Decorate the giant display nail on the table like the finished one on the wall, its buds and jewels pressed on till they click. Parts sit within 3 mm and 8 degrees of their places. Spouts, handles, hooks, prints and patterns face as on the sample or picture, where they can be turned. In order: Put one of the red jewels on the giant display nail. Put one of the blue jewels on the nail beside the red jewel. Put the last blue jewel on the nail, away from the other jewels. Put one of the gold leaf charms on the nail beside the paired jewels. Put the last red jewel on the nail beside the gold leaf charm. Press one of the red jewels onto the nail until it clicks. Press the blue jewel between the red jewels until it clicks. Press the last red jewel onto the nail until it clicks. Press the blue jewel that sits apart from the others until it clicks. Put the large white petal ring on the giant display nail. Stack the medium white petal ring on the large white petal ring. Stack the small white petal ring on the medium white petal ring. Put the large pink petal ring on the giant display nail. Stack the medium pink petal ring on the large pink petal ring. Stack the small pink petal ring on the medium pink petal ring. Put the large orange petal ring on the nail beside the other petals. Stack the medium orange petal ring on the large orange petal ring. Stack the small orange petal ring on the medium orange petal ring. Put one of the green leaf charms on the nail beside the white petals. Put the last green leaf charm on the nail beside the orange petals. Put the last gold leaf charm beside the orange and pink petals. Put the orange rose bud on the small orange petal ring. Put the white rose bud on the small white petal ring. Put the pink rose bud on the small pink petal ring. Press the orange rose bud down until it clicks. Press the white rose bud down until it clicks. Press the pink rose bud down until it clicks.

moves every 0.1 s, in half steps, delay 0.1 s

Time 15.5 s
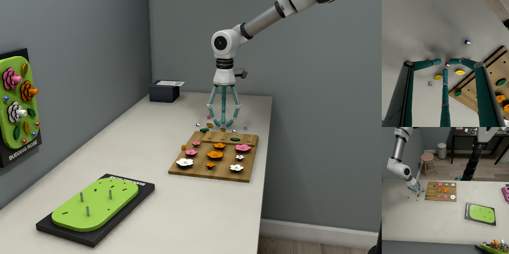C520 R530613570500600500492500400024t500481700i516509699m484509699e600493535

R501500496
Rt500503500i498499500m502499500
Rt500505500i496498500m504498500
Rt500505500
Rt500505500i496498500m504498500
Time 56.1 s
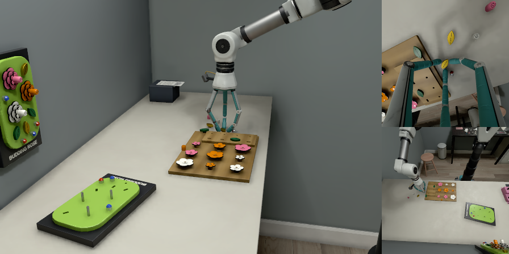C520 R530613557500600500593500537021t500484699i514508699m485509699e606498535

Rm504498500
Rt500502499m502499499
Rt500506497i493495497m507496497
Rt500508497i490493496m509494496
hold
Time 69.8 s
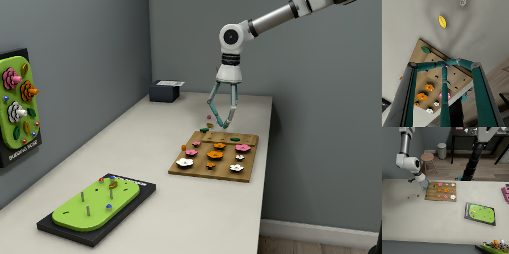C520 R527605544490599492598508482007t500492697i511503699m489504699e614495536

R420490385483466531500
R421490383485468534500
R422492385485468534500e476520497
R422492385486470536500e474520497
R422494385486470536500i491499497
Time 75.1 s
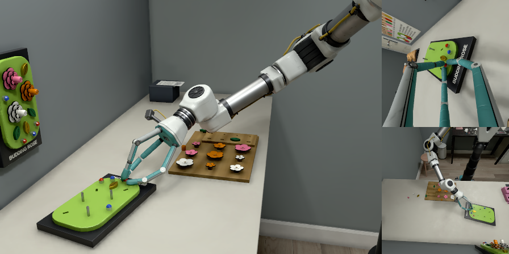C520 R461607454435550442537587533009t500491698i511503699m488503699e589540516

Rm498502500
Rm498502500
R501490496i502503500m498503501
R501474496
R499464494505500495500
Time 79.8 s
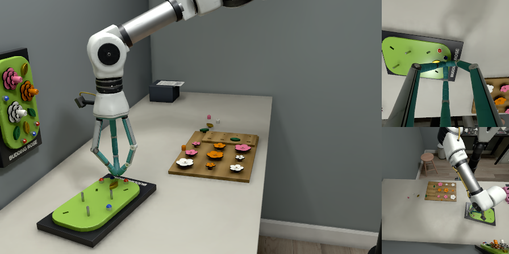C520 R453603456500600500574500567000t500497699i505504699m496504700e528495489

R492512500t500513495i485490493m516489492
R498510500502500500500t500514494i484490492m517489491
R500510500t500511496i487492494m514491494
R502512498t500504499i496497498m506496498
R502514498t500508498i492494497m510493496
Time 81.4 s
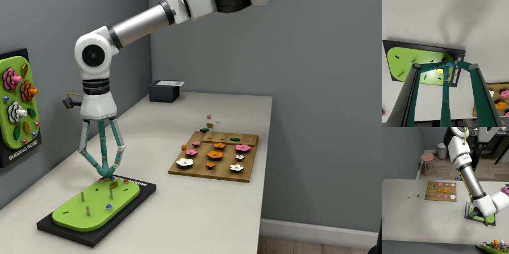C520 R447603454500600500574500567000t500497700i505504699m496504700e526497483

R493510494t500513495i485490493m516489492
R498510498t500514494i484489492m517488491
R500510498t500511495i487491494m514490493
R502512498t500508497i491494496m510493496
R502516498
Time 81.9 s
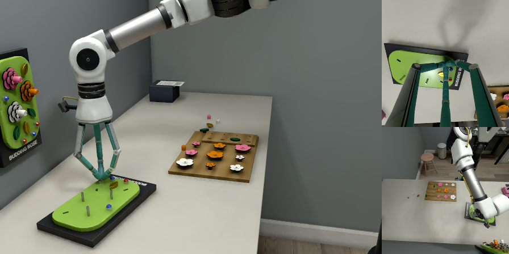C520 R445605454500600500574500567000t500497699i505504699m496504700e524499480

hold
hold
hold
R504494499
R506476493
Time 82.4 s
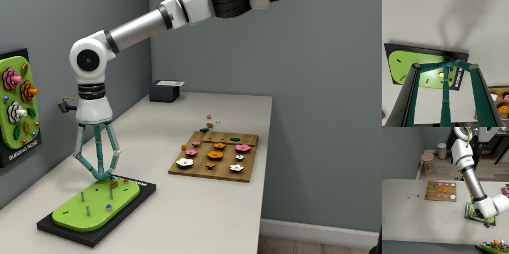C520 R445605454500600500574500567000t500498699i505505699m496505700e524500479

R516458463
R528444428i490493496m511492495
R541456392t500510496i489492495m512491494e490458490
R547480375t500511496i487492495m514490494e487472475
R547506375t500512496i486491494m515490493e482492461
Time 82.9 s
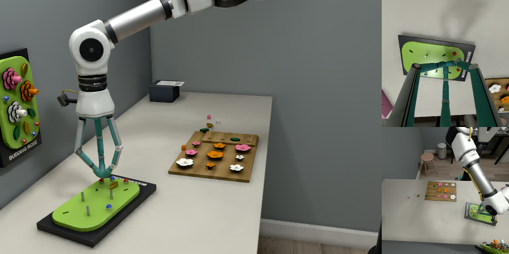C520 R450598440500600500574500567000t500497699i505504699m496504700e523492479

R540520390t500513495i485490493m516489492e483506457
R532530419t500514494i484489492m518488491
R519532449t500511495i487491494m514490493
R512526474t500504498i495497498m506496497
R504518489i496497498
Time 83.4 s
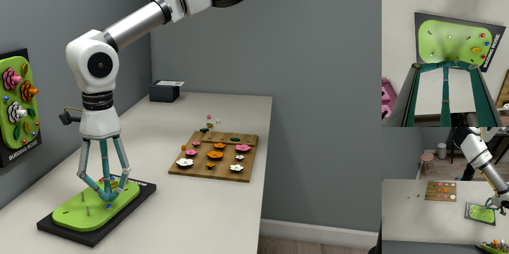C520 R455603424500600500574500567000t500497699i505504699m496504700e521494473

R503512497
R502512498m506496498
R502512498
R502514498t500508498i491494497m509493496
R502514500m510493496
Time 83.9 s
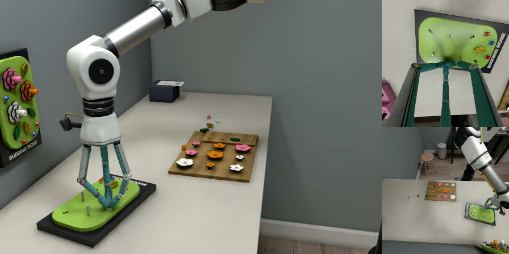C520 R455605423500600500574500567000t500497699i506504699m495505700e521495472

hold
Ri491494496
Ri491493496m510492496
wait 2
R504496501
R507478506
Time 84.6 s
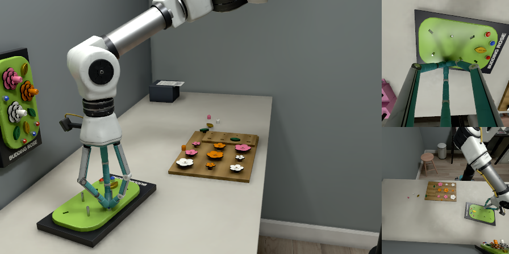C520 R455605423500600500574500567000t500497699i506504700m496504700e521496472

R521458527500502500500t500508497
R537444555t500508497
R558448582t500499498i499499498m502498497
R570462601500502500500t500482500i513507500m486506499
R577480610500504498500t500471500i523513500m476513499
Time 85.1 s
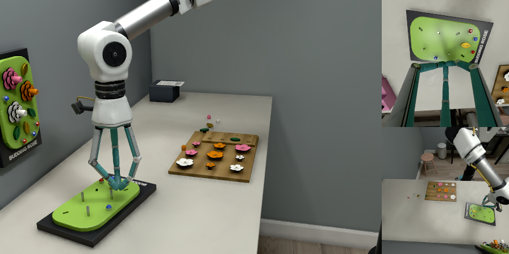C520 R463597435499600500575501566004t500491699i508505699m493504699e526487487

R578490615500504498500t500474501i522513501m477513501
R578494613500504498500e571476597
R578496613500504498500
R576498612
R578500613500504498500
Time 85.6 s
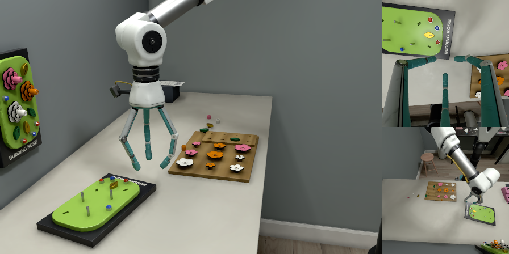C520 R477596456500600500577500564055t500466700i529517700m471517699e538483503

R578502613
R577506610500504500500
R570512601
R559518586e570506548
R544522563500502498500
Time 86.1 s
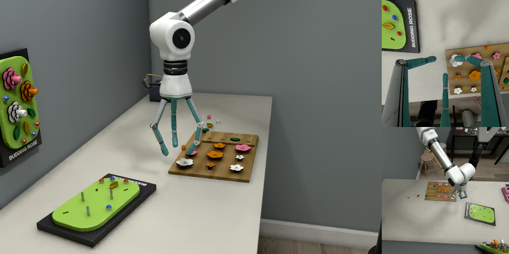C520 R492598479499600500578501562055t500466700i530517700m471517699e557482520

R529522537
R515514517
hold
hold
hold
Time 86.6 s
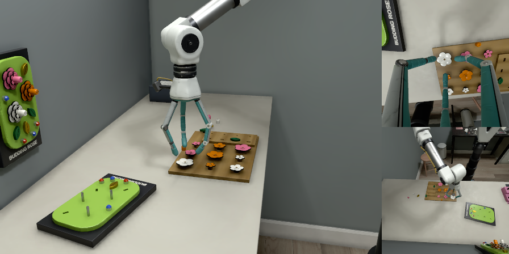C520 R497601486500600500579500562055t500466700i530517700m471517699e563483524

hold
R501510496
R499524496
R499536496502498500500
R499538496
R500534498
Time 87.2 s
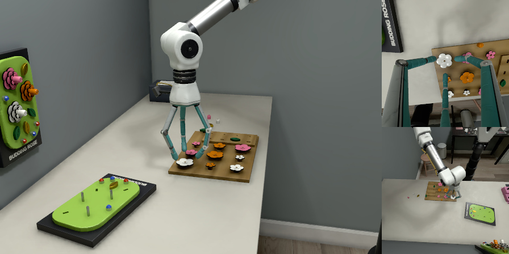C520 R497605486501600500578500562055t500466700i530517700m471517699e562485523

R502528498
R502518498
hold
hold
Rt500503500i498498500m502499500
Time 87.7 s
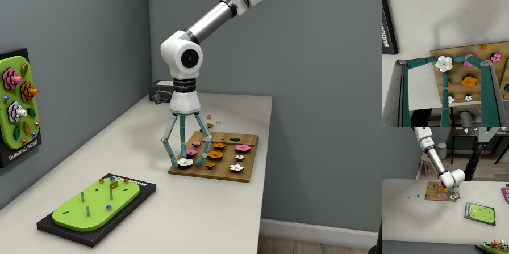C520 R497610486500600500578499562055t500466700i530517700m471517699e561488522

Rt500509500i493496500m507496500
Rt500502500i497498500m503498500
Rt500504499i494496499m506496499
Rt500503499i497498499m503498499
Rt500506499i494497499m506497499
hold
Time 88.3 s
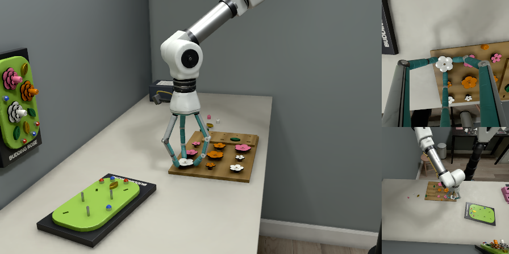C520 R497610486500600500578500562044t500472699i524514699m476514699e561488522

hold
hold
R501480496m504496499
R496464491500502500500
R478446469500508500500
R457440444500516500500
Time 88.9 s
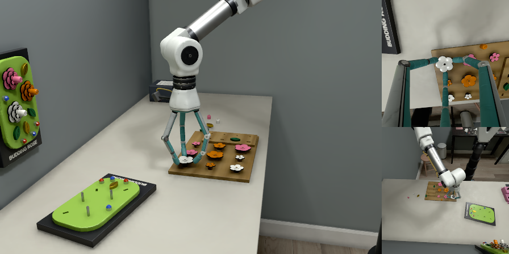C520 R496607485500600500578500562043t500472699i524514699m476514699e561487522

R434446416500522500500e436482456
R421458399500528500500e419490440
R415470390500530500500e410494425
R413480389500532500500
R413484389500530500500i496496499m505497499
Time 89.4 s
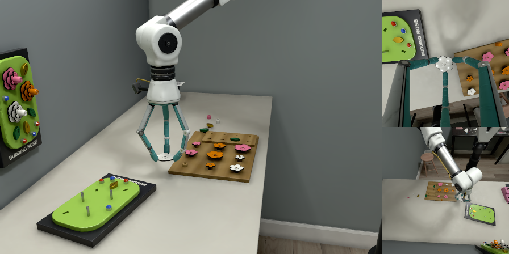C520 R482599468501600500588499548043t500472699i524514699m476514699e549483514

R412488387500530502500
R414492387500530502500
R413494389500532502500
R421500399502528502500
R433508412502524502500
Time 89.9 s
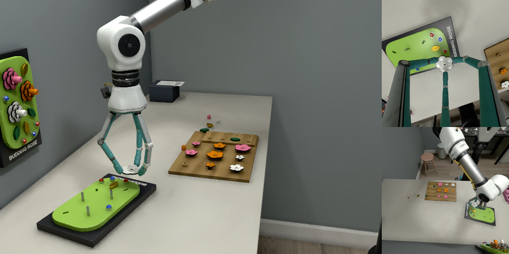C520 R464597446501600500596499528043t500472699i524514699m476514699e531486494

R451514434502518502500
R470518457500512502500
R486514479
hold
R499502496
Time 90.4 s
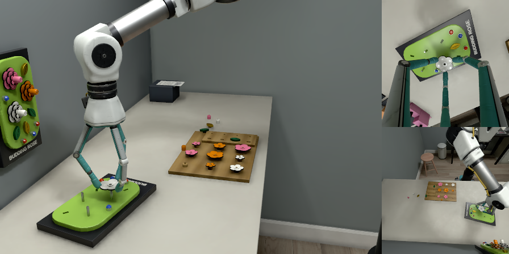C520 R455600435500600500598500518043t500472699i524514699m476514699e524491481

hold
hold
R502498498
hold
hold
R503498497
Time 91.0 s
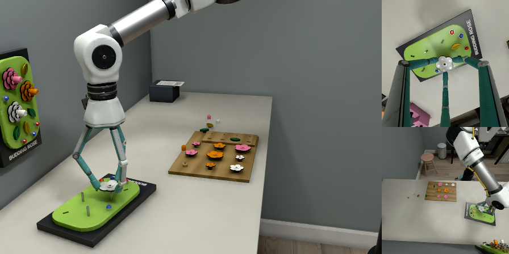C520 R455600435500600500598500518043t500472699i524514699m476514699e524492480

R503502497
R505506495
R505508495
R505508495
R503508497
R500514498
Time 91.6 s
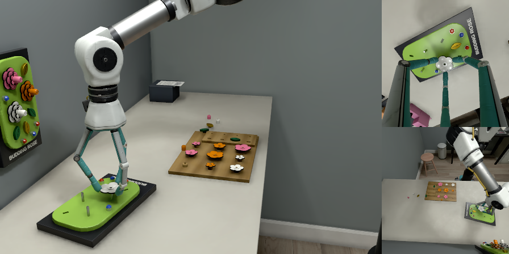C520 R456602435500600500598500518043t500472699i524514699m476514699e524493480

R500518498
R500522498
R502522498t500503500i497498499m503497499
R502516498t500501500i499499500m501499500
Rt500499500i501500500m499500500
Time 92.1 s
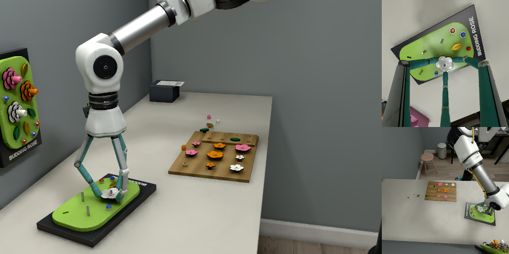C520 R455606435500600500598500518043t500472699i524514699m476514699e523495479

Ri501501500m499501500
Rt500498500i502501500m498501500
Rt500498500i502501500m498501500
Rt500497500i503502500m497502500
hold
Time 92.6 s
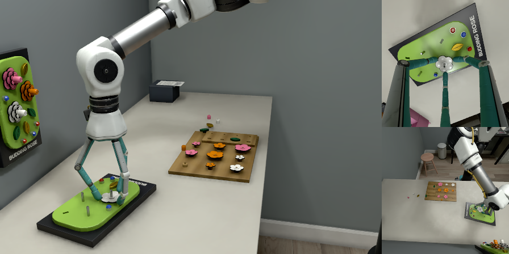C520 R456607435500600500598500518048t500469700i526515700m474515700e523496479

Rm498501500
Rt500499500
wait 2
R500480498
R504460499
R523436509e509454533
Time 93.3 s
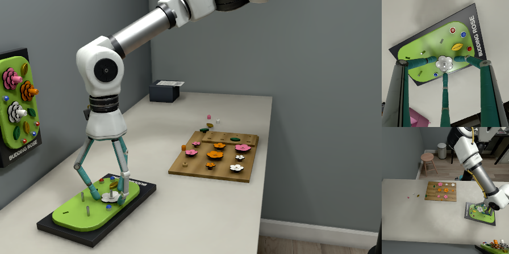C520 R455605435500600500598500518054t500467700i529517700m471517700e523494480

R546424522500498500500t500503500i497498500m503498500e524438558
R579434543500496498500t500502499i497498499m503498499e538436580
R603454555500494498500t500505499i494496499m506496499
R619478564500494498500t500500501i500499500m501500500
R625492568500494500500t500503500i496498499m504498499
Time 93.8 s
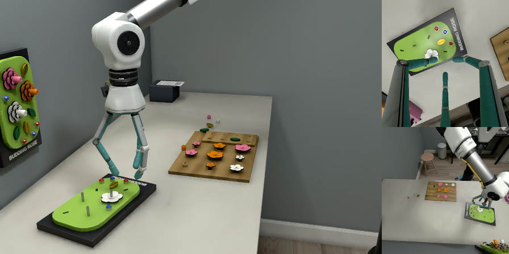C520 R470594443499600500598500520044t500471699i524514699m476514699e532482495

R627498568500494498500t500501501i501501501m499501501
R627502566500492498500t500501500
R625502566500492498500
R627504566500492498500
R627504566500494498500e606510586
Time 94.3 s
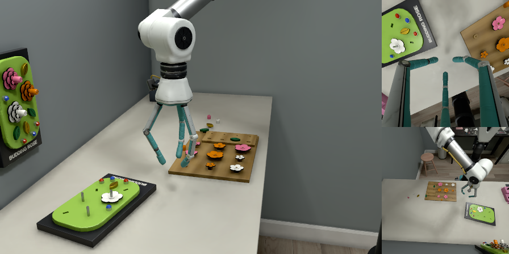C520 R493595456499600500597501525045t500471700i525515700m475515700e545478510

R627504566500494498500
R625508568500494498500
R623510565500492498500e632528571
R612516559
R598522550500494498500
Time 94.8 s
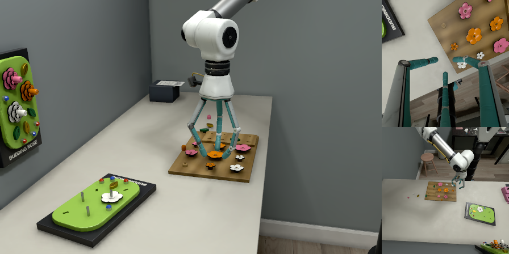C520 R521597471500600500595500530045t500471700i525515700m475515700e574482529

R570524537
R546524522e553524518
R525516509
hold
hold
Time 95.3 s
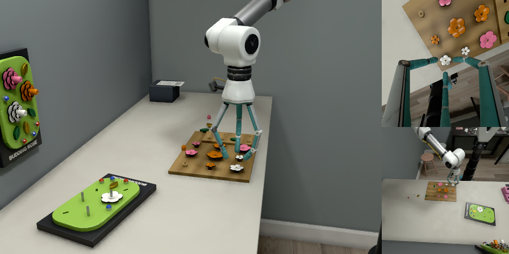C520 R531601476500600500595500531045t500471700i525515700m475515700e584486532

R500500498
hold
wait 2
R500510498
R500524498
R500534498
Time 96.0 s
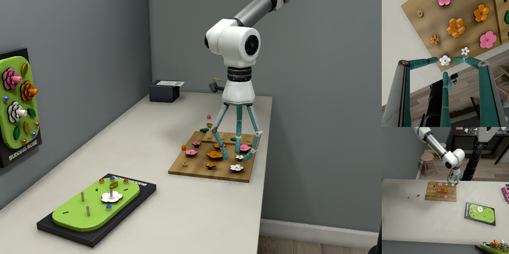C520 R531602477500600500595500531045t500471700i525515700m475515700e584486532

R500538498
R501534496
R503530497
hold
R500508498
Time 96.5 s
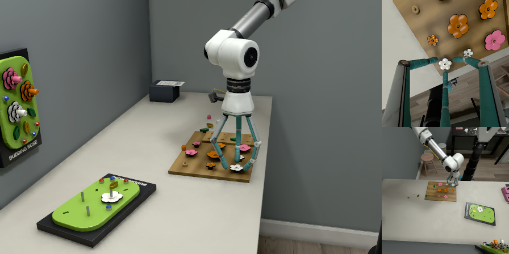C520 R531610477500600500595499531045t500471700i525515700m475515700e581490531

hold
Rt500503500i497498500m503498500
Rt500509500i492495500m508495500
Rt500502499i497498499m503498499
Rt500505499i494496498m506496498
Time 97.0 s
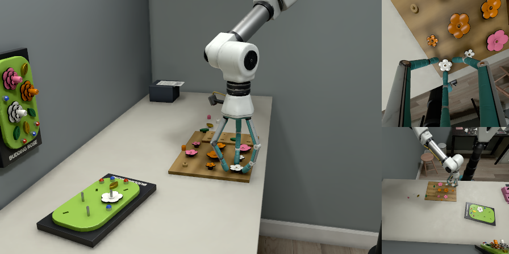C520 R531610477500600500595500531034t500477700i520512700m479512700e581490531

Ri496498499m504498499
Rt500506500i494497499m507496499
Ri494497499
Rt500504499
hold
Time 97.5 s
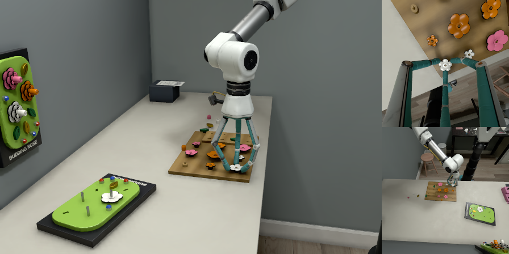C520 R530610477500600500595500531032t500478700i519511699m480512700e581490531

hold
R501482496
R495464493
R470446479500504500500
R442440465500508500500e456476484
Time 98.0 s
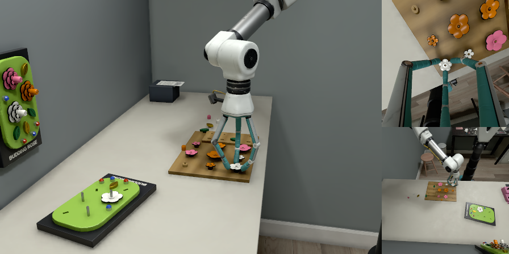C520 R530608476500600500595500531031t500478699i519510699m480511700e581489532

R411448448500512500500i494499498e421482469
R391460438500514500500e401488456
R384474432500516500500e393496446
R380482431500516500500
R380488431500516502500
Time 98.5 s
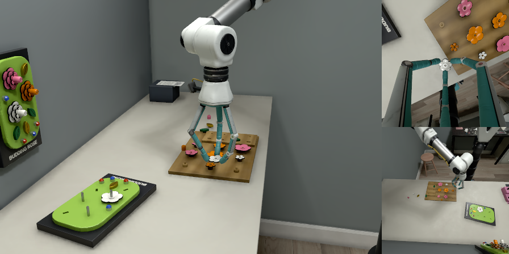C520 R513599468501600500597499524031t500478699i519511699m480511700e566486525

R380490431500516502500
R380490431500516502500
R380490429500516502500
R380490429500516502500
R380490429502516502500
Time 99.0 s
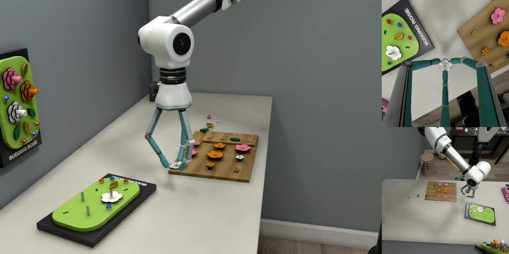C520 R486597453501600500599499512031t500478699i519511699m480511700e542488507

R382494432502516502500i495498499m507497497
R382496432502516502500
R393504438500516502500
R407510445500514502500
R435516461
